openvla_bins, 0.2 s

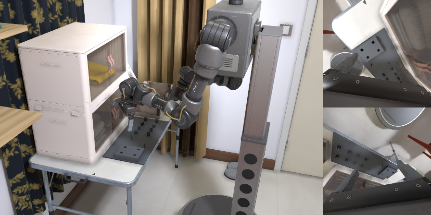R 66 7 1788, -33 87 35, 46 48 -75, 110. L -184 76 1657, -15 85 51, -45 -51 73, 107. Base. Camera 1006, 2 -90 -44

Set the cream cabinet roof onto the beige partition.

128 128 128 128 128 128 255 128 128 128 128 128 128 248 128 128 107
